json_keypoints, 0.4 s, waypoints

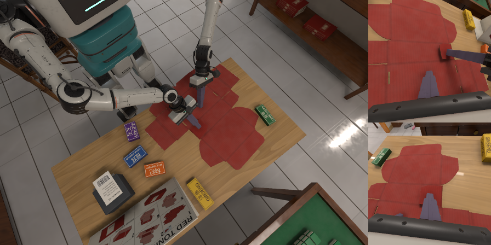R 609 38 798, 51 20 -84, -1 -97 -24, 0. L 537 132 788, 38 -38 -84, -2 -92 40, 0. Base. Camera 754 -192 1600, -24 23 -94, 70 71 -1
{"right": {"points": [547.7, 14.5, 898.8, 608.9, 47.8, 800.6, 608.6, 28.4, 795.9]}, "left": {"points": [491.3, 177.4, 889.5, 536.7, 122.8, 792.2, 537.0, 141.1, 784.2]}, "base": [0.0, 0.0, 0.000]}

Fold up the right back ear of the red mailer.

{"right": {"points": [524.7, 14.7, 966.3, 579.6, 53.8, 866.5, 579.4, 34.6, 860.9]}, "left": {"points": [490.1, 178.2, 880.0, 534.0, 124.6, 781.4, 534.2, 143.0, 773.6]}}
